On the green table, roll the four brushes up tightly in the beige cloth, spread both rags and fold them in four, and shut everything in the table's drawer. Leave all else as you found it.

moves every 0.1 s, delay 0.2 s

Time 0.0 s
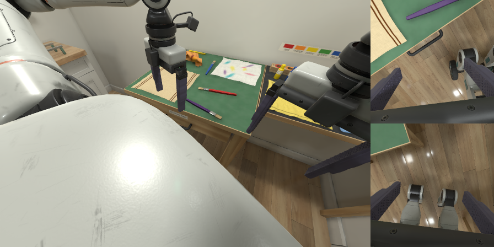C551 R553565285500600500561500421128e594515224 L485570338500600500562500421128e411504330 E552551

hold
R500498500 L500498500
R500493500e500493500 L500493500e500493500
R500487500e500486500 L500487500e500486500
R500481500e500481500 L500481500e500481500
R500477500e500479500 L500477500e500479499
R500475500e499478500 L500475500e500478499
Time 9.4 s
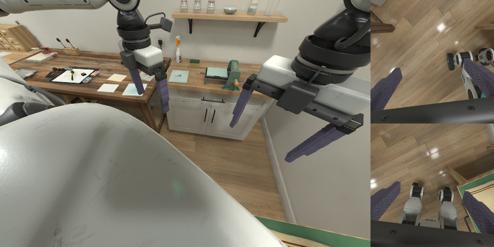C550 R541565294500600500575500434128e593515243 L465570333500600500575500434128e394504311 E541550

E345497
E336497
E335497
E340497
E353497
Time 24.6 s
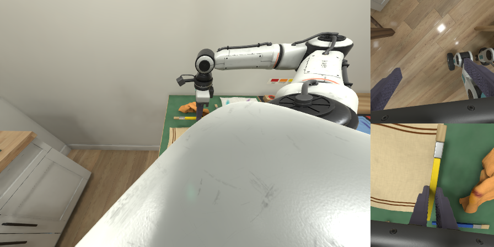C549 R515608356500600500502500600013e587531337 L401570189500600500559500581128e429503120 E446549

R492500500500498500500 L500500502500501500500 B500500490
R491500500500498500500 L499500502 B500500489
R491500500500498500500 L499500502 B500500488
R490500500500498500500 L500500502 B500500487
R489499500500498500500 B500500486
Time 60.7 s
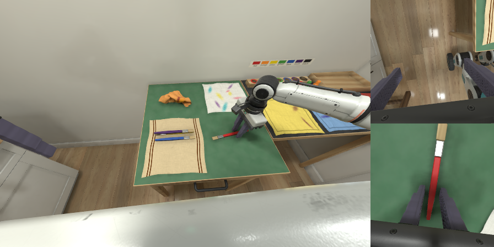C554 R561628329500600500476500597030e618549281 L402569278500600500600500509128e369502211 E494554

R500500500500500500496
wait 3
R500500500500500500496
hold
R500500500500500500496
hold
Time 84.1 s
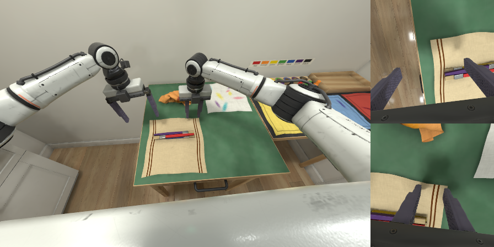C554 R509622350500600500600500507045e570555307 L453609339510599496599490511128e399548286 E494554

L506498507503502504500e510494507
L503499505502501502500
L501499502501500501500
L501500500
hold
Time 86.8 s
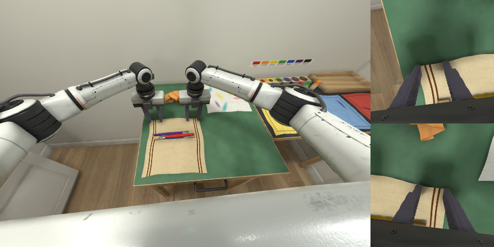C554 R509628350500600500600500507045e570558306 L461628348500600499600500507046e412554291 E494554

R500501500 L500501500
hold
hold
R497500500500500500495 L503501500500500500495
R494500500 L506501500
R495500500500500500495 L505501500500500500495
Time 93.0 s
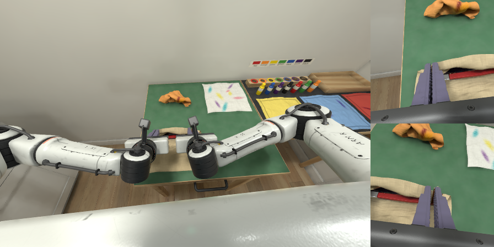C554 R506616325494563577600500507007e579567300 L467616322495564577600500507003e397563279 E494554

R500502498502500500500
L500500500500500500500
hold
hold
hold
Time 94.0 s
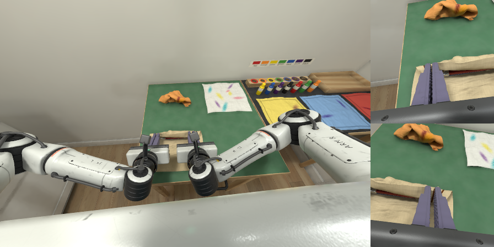C554 R506619322494557582600500507007e578571298 L468619320495557582600500507003e398567278 E494554

R500505496502500500500 L500506495502499501500
R501506496 L500506495
R501507496 L500507496
R501508496 L499508496
R501508496 L499508496
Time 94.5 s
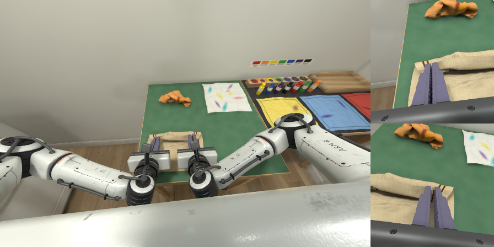C554 R506622320494554584600500507007e577573297 L468622317494554584600500507003e400570277 E494554

R501505498 L500505498
hold
hold
hold
hold
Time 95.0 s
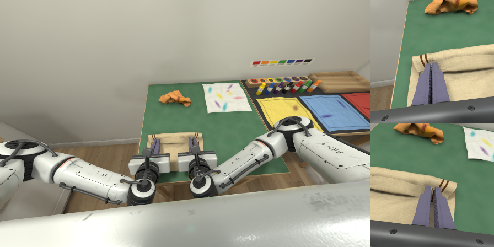C554 R507624319494554584600500507007e577575296 L467624316494554584600500507003e400572276 E494554

hold
hold
R500500500500500500508
hold
hold
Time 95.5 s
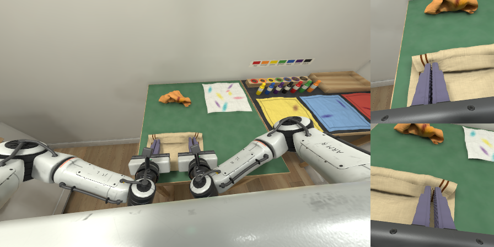C554 R507624319494554584600500507007e577575296 L467624316494554584600500507003e400572276 E494554

hold
hold
hold
hold
hold
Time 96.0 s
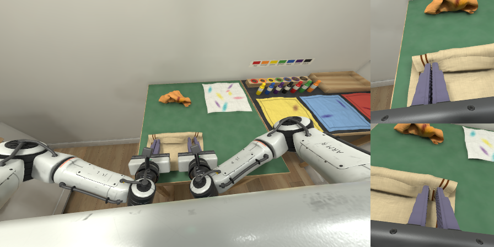C554 R507624319494554584600500507015e577575296 L467624316494554584600500507003e400572276 E494554

R501501498498500500515
R502501495496500500500e501497501
R503500494496500500500
R503500494496500500500
R502500494495500500500
R502500493494500499500
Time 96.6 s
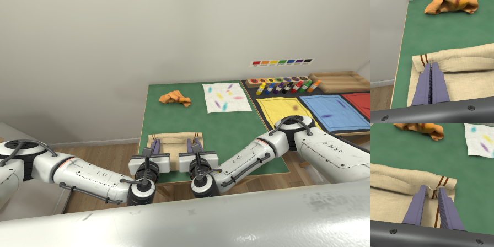C554 R508625317494558581600500507030e578574296 L467624316494554584600500507003e400572276 E494554

R503500492494500499500
R503499493495500500500
R502499496497500500500
hold
R499500500
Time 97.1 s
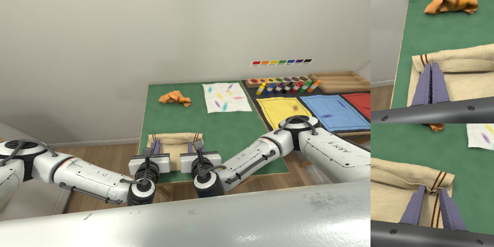C554 R509624313494566575600500507030e580573296 L467624316494554584600500507003e400572276 E494554

hold
R500500500
hold
L500501500500500500513
hold
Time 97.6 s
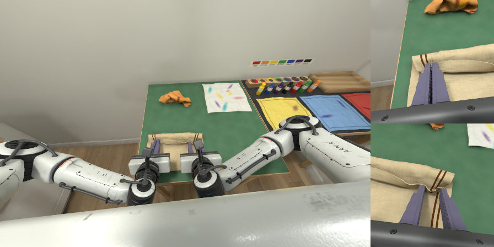C554 R509624313494567574600500507030e580573296 L467624316494554584600500507003e400572276 E494554

hold
hold
hold
hold
R500501498498500500500 L499500497498500499515
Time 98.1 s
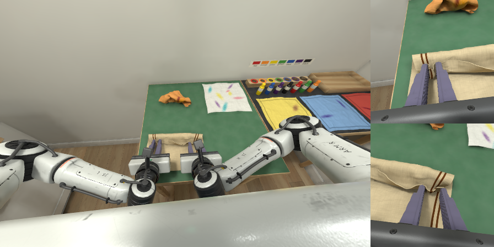C554 R509624313494567574600500507030e580573296 L467625316494554584600500507016e400572276 E494554

R501501496497500500500 L498500493496500499500e496495501
R501500495497500500500 L497500492495500500500
R501500495497500499500 L497501492495500500500
R501500495496500499500 L497500491494500500500
R501500495495500500500 L498499490493500499500
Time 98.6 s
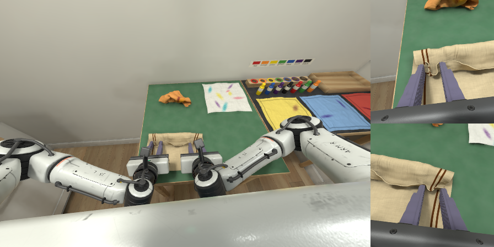C554 R509625311495569572600500507030e580573296 L466625313494559580600500507031e398570276 E494554

R501500495495500500500 L498499490492500499500
R501500495496500500500 L498500490492500500500
R501499495496500500500e500497501 L499499491492500500500
R501498495496500499500e499496503 L499498491492500499500
R500497496496500499500 L499498491492500499500
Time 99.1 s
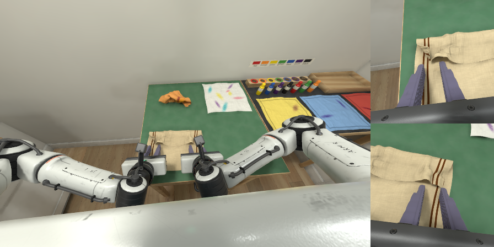C554 R510625308495575566600500507030e582573296 L465625308495570571600500507031e396568275 E494554

R500498496496500500500 L500498492493500500500
R500499497 L501498495496500500500
hold
hold
hold
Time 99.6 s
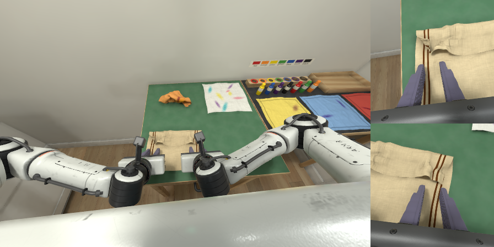C554 R510623306495579561600500507030e582572296 L465623304496578563600500507031e394566275 E494554

R501494501496495496533 L499494501496505503533
R501487502493490493500 L498488501491510506500e493476508
R501485502492489492500 L498486501489512507500
R501487502491489492500 L498487501489512507500
R501489502491488492500 L499489501490511506500
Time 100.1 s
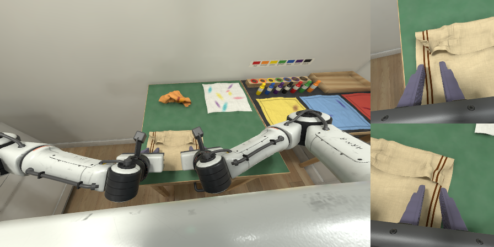C554 R510620306495583555598494517030e583566299 L465620304497583556600506497034e392559278 E494554

R500491503492488492500 L500491502490511506500
R499493504493487493500 L500492502491513506500
R498494504494485495500 L501494503493515505500
R498495505494485495500 L501495505494516504500
R498496507494485495500 L501495507494515504500
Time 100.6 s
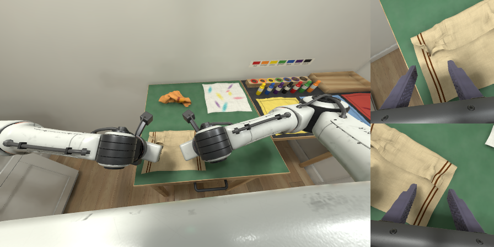C554 R510615308497591542591485539063e584559302 L464615305498591542595514474064e391550280 E494554

R497496509494484495500e503484504 L502496508493515504500
R496496509495484495500 L503496509493516504500
R495496509495485495500 L503496510494516504500e504488505
R495497509494485495500 L503497510494515504500e505488506
R495498510494485495500 L502498510494515505500
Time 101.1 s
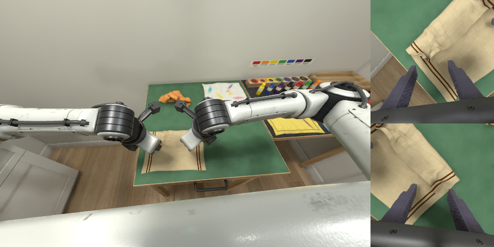C554 R509612312495596529571483568063e586550304 L466612309501596529580516442064e391542281 E494554

R495498510494485495500 L503499510494515504500
R495498509495484495500 L503499510494515504500
R496499509495484495500 L502499510494516504500
R496501508495484496500 L503500509494516503500
R496503508495484498500 L503502508495516502500
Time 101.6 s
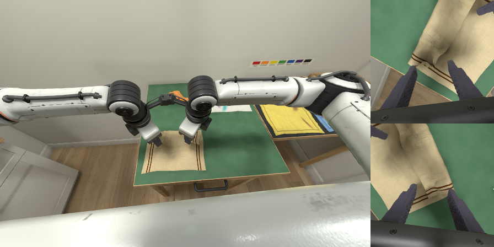C554 R506611318498599517546486588063e582546306 L467611315500599517558514420064e395539285 E494554

R496505507496484499500 L503505508496516501500
R496506507496484499500 L502507509496516501500
R495508507496484498500 L503508509495516501500
R495510507496484498500 L503509509495516501500
R495511507496484499500 L503511508496516500500
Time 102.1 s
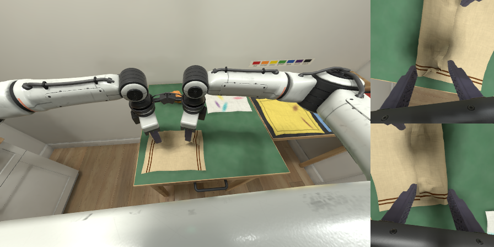C554 R504613322498600507516494598063e578546307 L469614320500600507530506405064e400540288 E494554

R496510507496485499500 L503510508496515500500
R498506504497491499500 L502506505498509501500
hold
L500500500500500500500
hold
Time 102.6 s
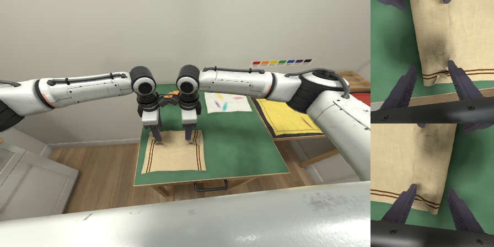C554 R502618325500600499493501600063e574548308 L470618323500600500507500400064e404541290 E494554

L500500500
R500501500 L500501500
R500505500 L501505500
R500510500 L503510500
R500512501 L503511501e504501502
